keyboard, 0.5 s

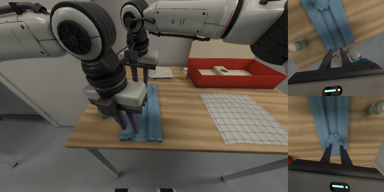R -14 272 366, 3 98 19, -96 -2 26, 32. L -44 283 158, 12 99 1, 94 -12 -31, 33. Base. Head 0 43. Camera 1167, 0 68 73, 100 0 0

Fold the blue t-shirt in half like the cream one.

R> d37 r1 s25 k3 e12 j6 L> a10 w1 i2 e14 l1
